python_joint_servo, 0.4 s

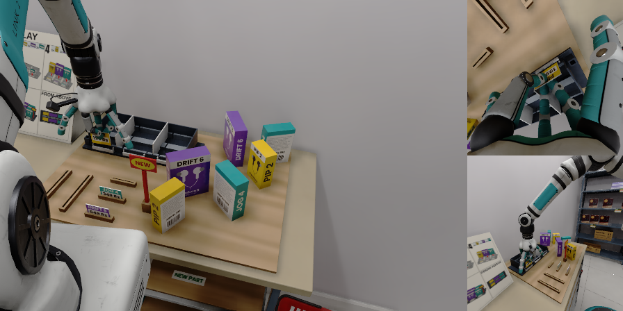R joints -15 58 79 -1 43 25, 672 156 80, 1 -1 -100, 98 -18 2, 1, tips 0 -8 147, 97 -32 140, 6 6 149, -7 7 147, -97 -32 141. Torso joints 837. Base. Camera -67 -183 637, 78 -3 -63, 3 -100 9
arm.servo_j([-0.253, 1.007, 1.376, -0.019, 0.745, 0.443])
arm.gripper.move(0.001)
arm.move_thumb(0.000, -0.008, 0.147)
arm.move_index(0.097, -0.032, 0.140)
arm.move_middle(0.006, 0.006, 0.149)
arm.move_ring(-0.007, 0.007, 0.147)
arm.move_little(-0.097, -0.032, 0.141)
torso.move(0.837)
base.move(0.000, 0.000, 0.000)

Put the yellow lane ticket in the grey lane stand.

arm.servo_j([-0.253, 1.010, 1.375, -0.018, 0.739, 0.442])
arm.gripper.move(0.000)
arm.move_thumb(0.000, -0.003, 0.144)
arm.move_index(0.098, -0.032, 0.140)
arm.move_middle(0.000, 0.001, 0.145)
arm.move_ring(-0.002, 0.003, 0.144)
